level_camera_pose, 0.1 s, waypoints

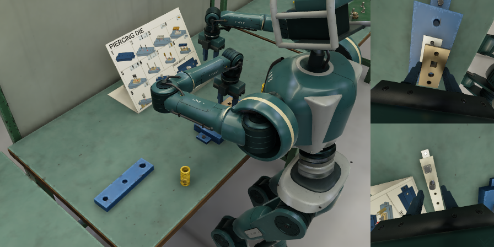R 112 918 1402, -1 100 0, 75 0 -66, 43. L 160 915 1088, -1 100 0, 75 0 -66, 52. Base. Camera 1834, 0 68 73, 100 0 0
R528730601499600500575500434043 L540729522499600500575500434052 B500500500

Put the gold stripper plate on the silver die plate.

R528729601499600500575501434043 L540731527499600500576500435043 B501500500
